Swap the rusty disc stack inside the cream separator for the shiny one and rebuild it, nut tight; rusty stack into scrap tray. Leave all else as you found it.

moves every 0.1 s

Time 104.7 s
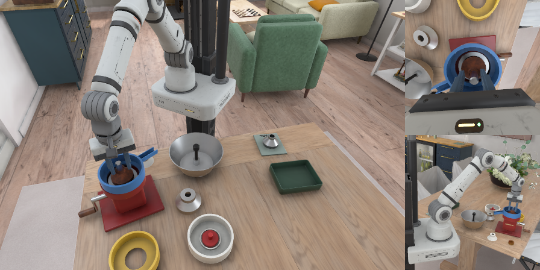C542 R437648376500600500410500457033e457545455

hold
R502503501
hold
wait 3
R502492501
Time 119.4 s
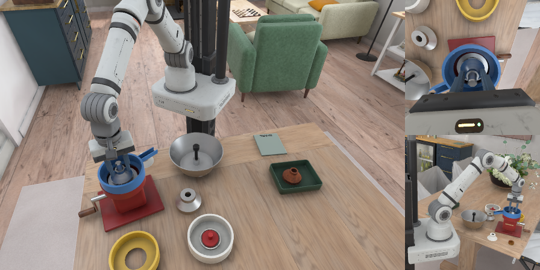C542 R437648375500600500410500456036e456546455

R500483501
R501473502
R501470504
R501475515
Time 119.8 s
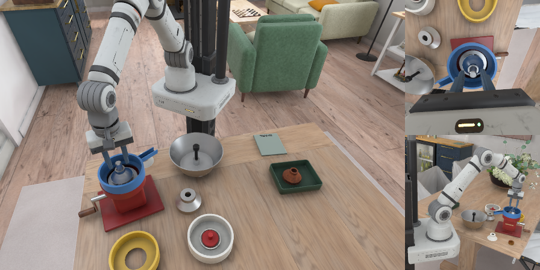C542 R437641376500600500410500456036e457543458

R502485529501500500515
R503499543
R504510550
R503522551
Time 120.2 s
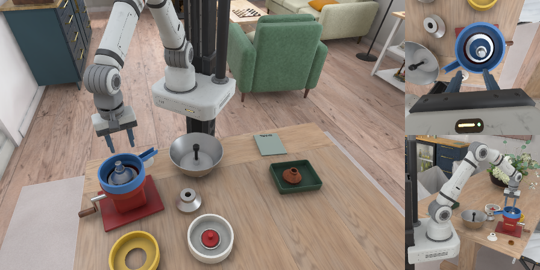C542 R438636388500600500410500456049e459534469

R503530549500500500500
R503536545
R504539542
R503542538
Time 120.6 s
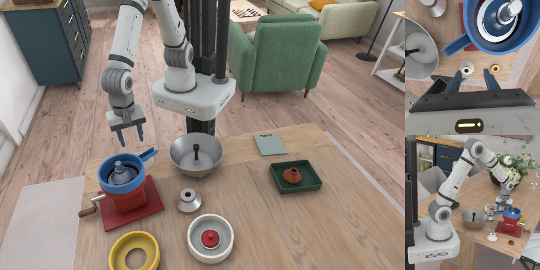C542 R439648407500600500410500456051e459531476

R503546535
R502549529
R502550524
R501544515
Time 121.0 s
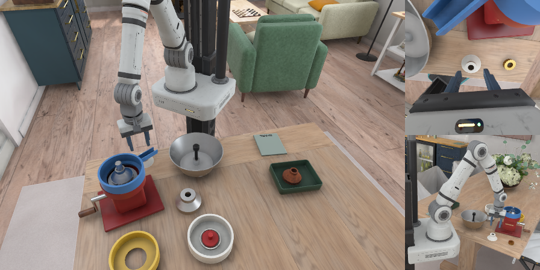C542 R441669421500600500410500456051e457534471

R500535508
R500521503
hold
hold
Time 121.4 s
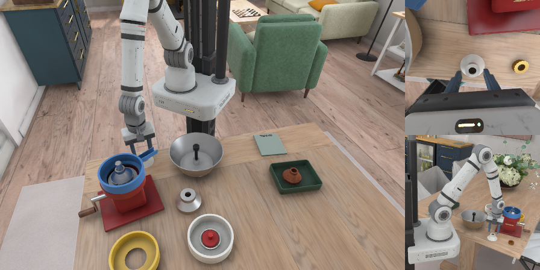C542 R441678424500600500410500456051e454538465

hold
hold
R500505499
R500510499
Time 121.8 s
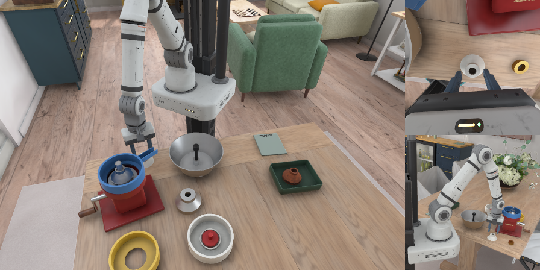C542 R441679423500600500410500456051e454539464

R500514500
R500514500
R500512500
R500510500500500500497
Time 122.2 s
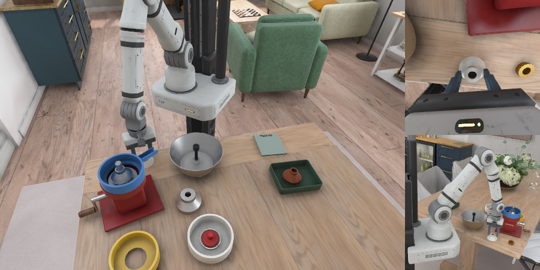C542 R441684423500600500410500456051e453542461

R500507500
hold
R500502500499500500497
hold
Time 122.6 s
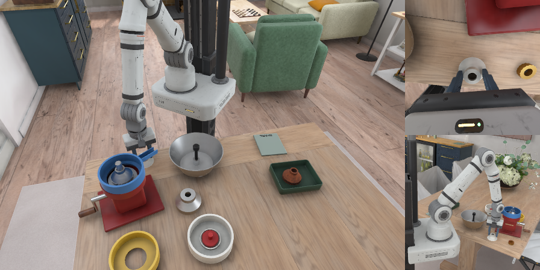C542 R441685423500600500410500456045e453543459

R500501501500500500497
R500501500
R500501500500500500497
hold
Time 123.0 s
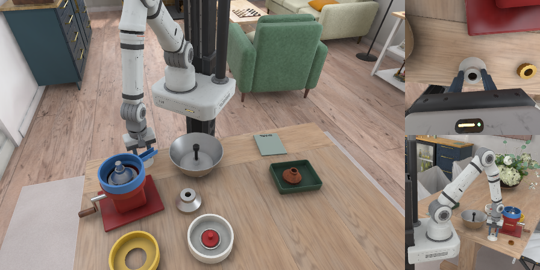C542 R441685423500600500410500456040e453543460

R500501500500500500497
hold
R500501500500500500497
hold
R500500500
R500491500500500500497
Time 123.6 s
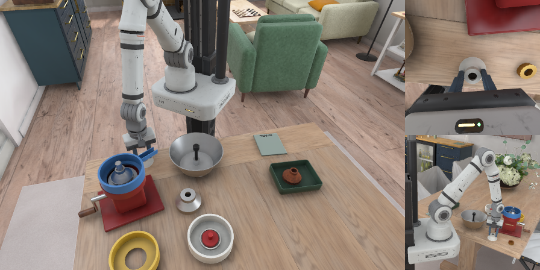C542 R441685423500600500410500456040e453543460

R500480500
R500464499
R500454497
R499448493
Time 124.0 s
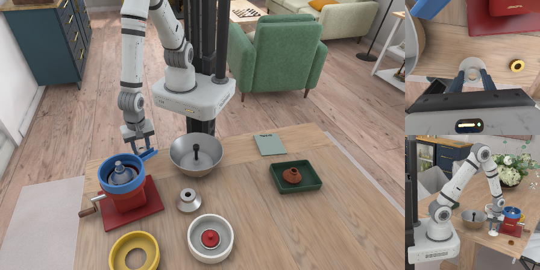C542 R441675423500600500410500456039e456535469

R499448490
R499449485
R499450480
R498454473
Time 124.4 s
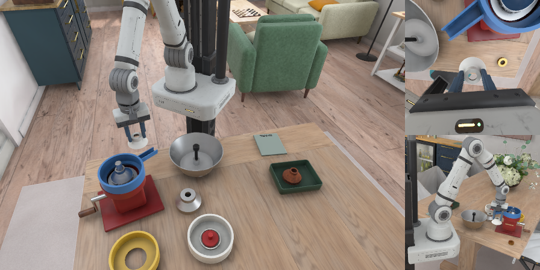C542 R440651417500600500410500456039e460528481

R497458467
R497464461
R497468458
R496473454
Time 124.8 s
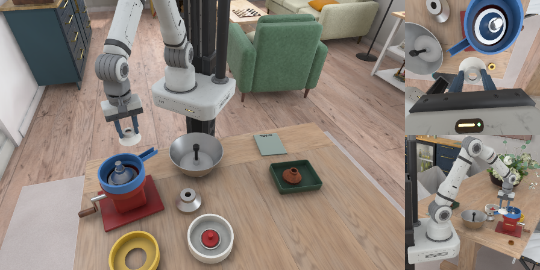C542 R439637405500600500410500456039e461529479

R496478451
R496487449
R497495450
R497505460500501500500
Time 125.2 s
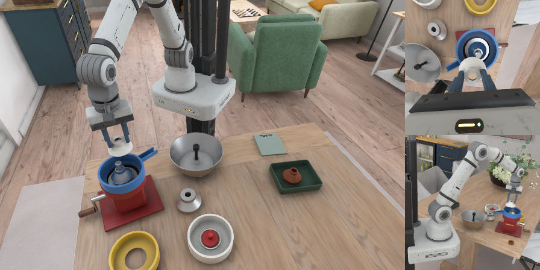C542 R437628383500600500410500456039e459536466

R498510473
R499509487
hold
R500501500
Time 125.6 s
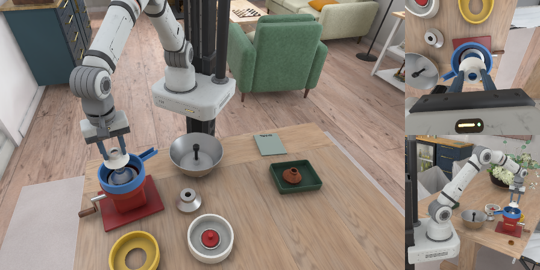C542 R437631375500600500410500457039e458541460

hold
hold
R500509500499500500500
R500517500
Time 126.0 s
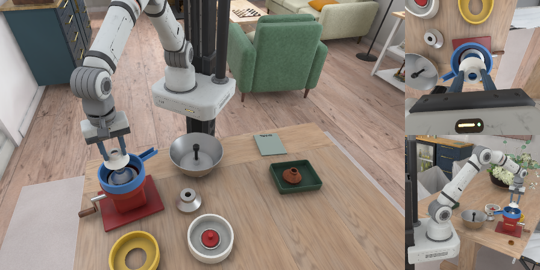C542 R437632375500600500410500457039e458541460

R500526501
R500528500
R500528501
R500526500
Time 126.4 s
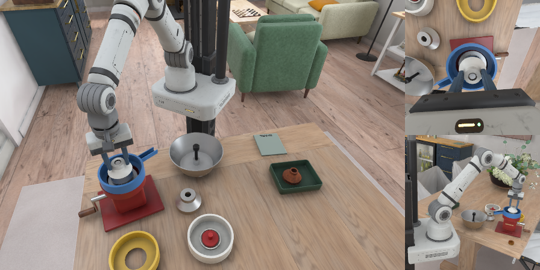C542 R437642375500600500410500457040e457544457

R500520500
R500515500
hold
R500503501
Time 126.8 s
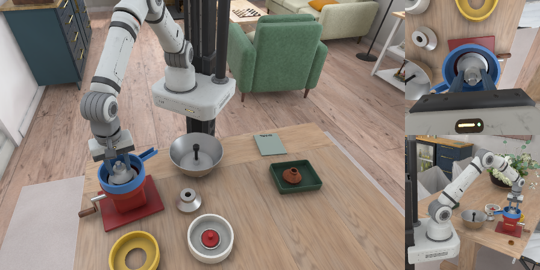C542 R437648375500600499410500457040e456546455

hold
hold
hold
R500502500500500500507
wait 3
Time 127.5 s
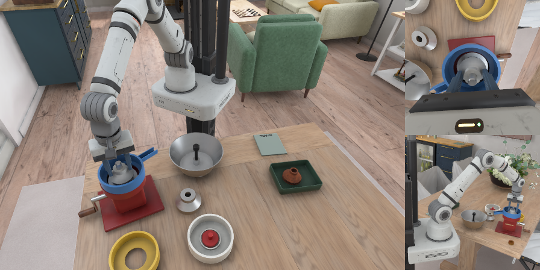C542 R437648375500600500410500457046e456546455

R500495500
R500485500
R501472500
R504462500
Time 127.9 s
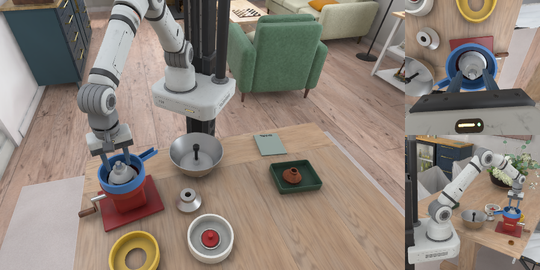C542 R437643375500600499410500457046e457544457

R514463500500500500517
R529473499
R542490499
R549506499500499500500
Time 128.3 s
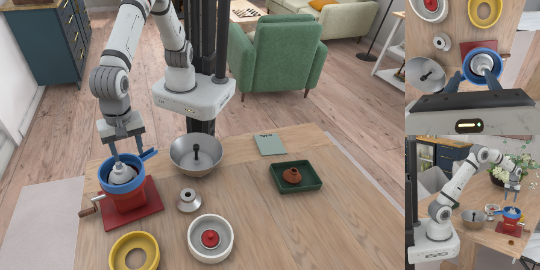C542 R447631375500600499410500457056e462540461

R549519499
R547529499
R543536499
R540540499
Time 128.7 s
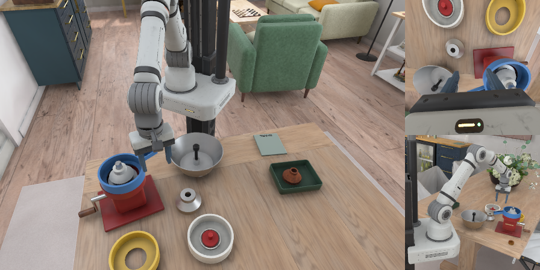C542 R468643374500600499410499456063e470541458

R538542499
R536543499
R533544499
R530546499
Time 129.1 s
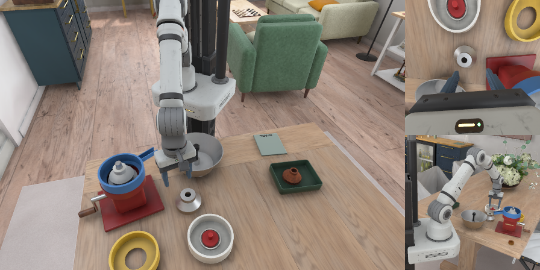C542 R482660374500600499410500456063e477548451

R524542500
R515535500
R507523500
R502511500
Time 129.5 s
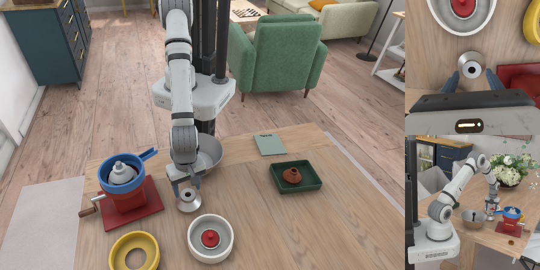C542 R488672374500600499410500456063e481554445

hold
R500500500500499500500
hold
R500501500
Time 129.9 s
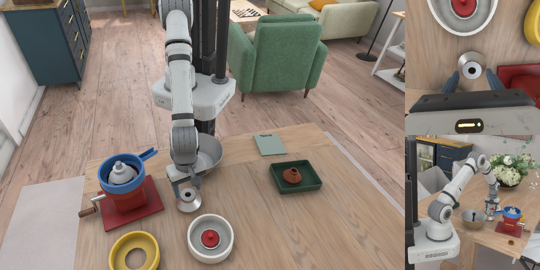C542 R488672374500600499410500456063e481555445

hold
R501505501
R501510501501500500500
R501514501
R500515500
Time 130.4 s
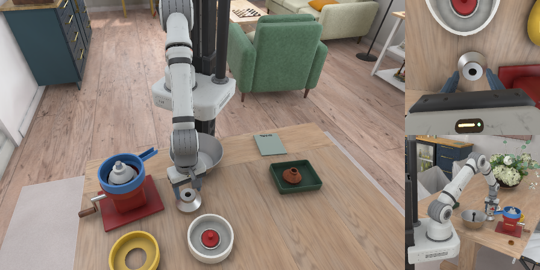C542 R488675374500600500410500456063e481556444

R500513500
R500510500500500500460
R500506500500500500460
R500505500500500500460
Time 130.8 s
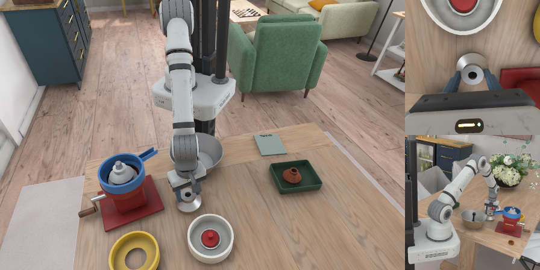C542 R488679374500600500410500456053e481559442

R500503500500500500460
R500503500500500500490
R500503500500500500490
R500503500500500500490
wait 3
R499492500
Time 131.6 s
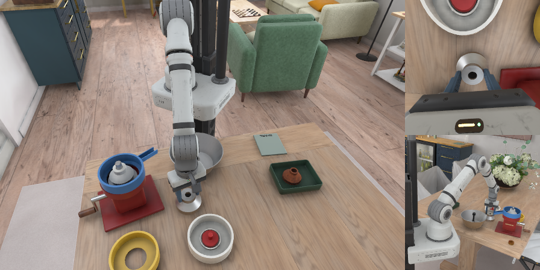C542 R488679374500600500410500456052e481559442

R498480500
R494463500
R489451501
R485446501500501500500
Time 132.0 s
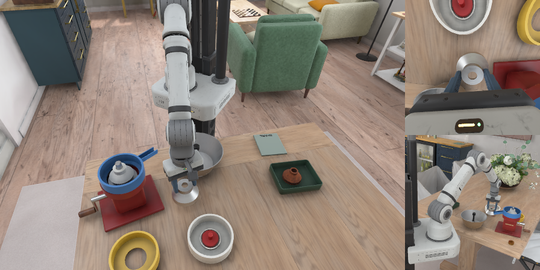C542 R485664374500600500410500456052e479552447

R484445501
R484446501
R483447500
R479449501
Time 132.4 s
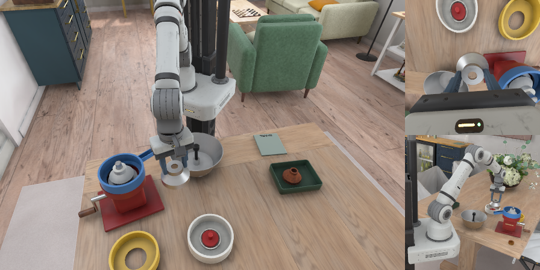C542 R479645374500600500410500456052e476543456

R474451501
R466456501
R460463501
R453475501
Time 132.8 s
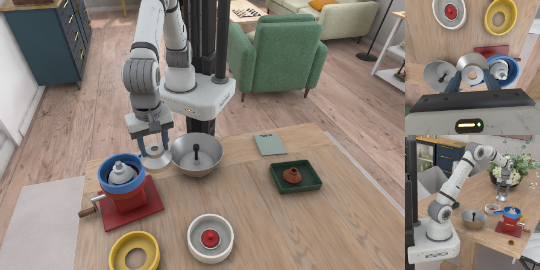C542 R464625375500600500410500456052e470538462

R448486502
R445496502500501500500
R446502502
R457507501
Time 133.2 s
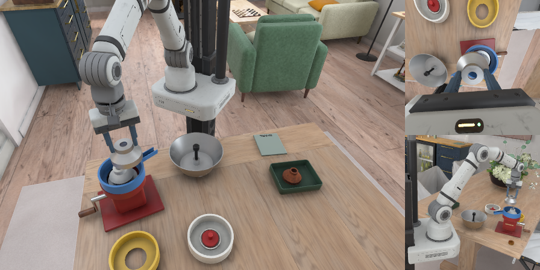C542 R445623375501600500410501457052e462538463

R470509501
R486508501
hold
R500501500
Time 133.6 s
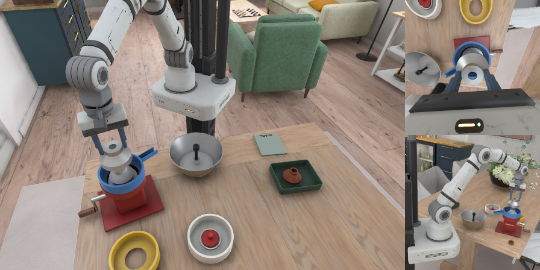C542 R437625376500600500410500457052e458540462

hold
hold
R500507500499500500500
R501515500
R501523501
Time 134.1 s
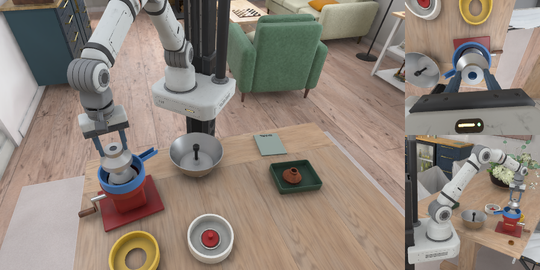C542 R437628376500600500410500457052e458540461

R500526500
R500527501
R500527500
R500525500
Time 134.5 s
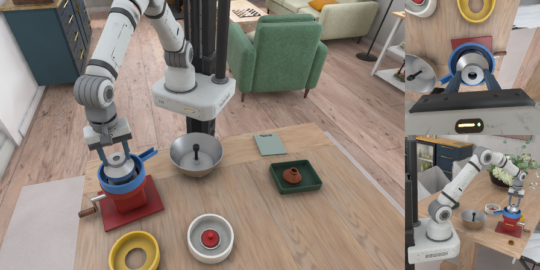C542 R437638376500600500410500457052e457543458

R500523500
R500517501
R500512501
hold
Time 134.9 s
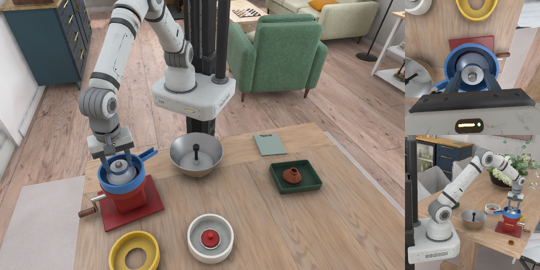C542 R437646376500600500410500457052e457545456

R500503500
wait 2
R500502500500500500510
R500502500500500500506
hold
